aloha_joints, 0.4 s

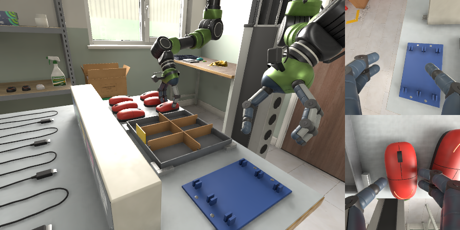R joints -12 -8 90 39 -80 89, 388 -90 39, 0 -2 -100, 11 -99 2, 54, tips 0 -36 145, 12 35 147, -12 35 147. L joints 39 -9 107 38 -88 40, 471 425 173, 58 30 -76, 10 -95 -30, 79, tips 0 49 146, 12 -48 146, -12 -48 147. Torso joints 764. Camera 791 585 333, -49 -77 -41, -85 52 4
[0.680, -0.151, 1.874, 0.662, -1.535, 0.704, 0.63, 0.000, 0.049, 0.146, 0.012, -0.048, 0.146, -0.012, -0.048, 0.147, -0.204, -0.137, 1.569, 0.687, -1.405, 1.553, 0.43, 0.000, -0.036, 0.145, 0.012, 0.035, 0.147, -0.012, 0.035, 0.147, 0.764]

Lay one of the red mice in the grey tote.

[0.679, -0.151, 1.873, 0.662, -1.535, 0.704, 0.63, 0.000, 0.049, 0.146, 0.012, -0.048, 0.147, -0.012, -0.048, 0.147, -0.204, -0.129, 1.541, 0.690, -1.392, 1.540, 0.25, 0.000, -0.017, 0.141, 0.012, 0.019, 0.144, -0.012, 0.019, 0.144, 0.764]
